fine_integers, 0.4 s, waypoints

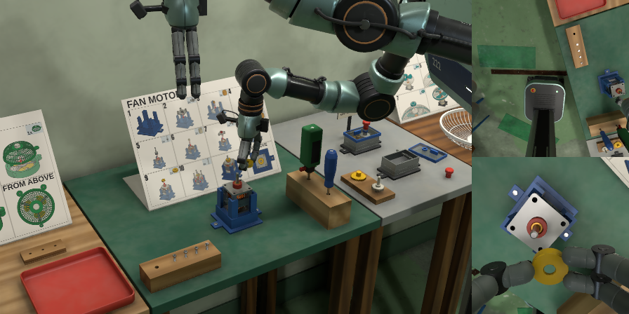R 453 -330 161, 3 -2 -100, -44 -90 0, 22, tips 0 -21 129, 12 17 130, -12 18 131. L 639 -13 545, 0 -1 -100, 1 -100 1, 126, tips 0 75 145, 12 -74 147, -12 -74 147. Base. Camera 744 1023 964, -17 -85 -49, -98 18 1
45309,-33032,16116,30501,-7114,503,2165,0,-2135,12919,1152,1722,13041,-1152,1758,13077,63863,-1313,54482,31348,195,58,12610,0,7511,14546,1151,-7405,14655,-1152,-7405,14655,0,0,0

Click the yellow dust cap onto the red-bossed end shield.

46057,-31840,15067,30650,-6913,-253,722,0,-1235,12449,1152,974,12662,-1151,858,12657,63797,-1488,54549,31356,193,63,12610,0,7514,14544,1152,-7408,14653,-1151,-7408,14653,1,4,-2
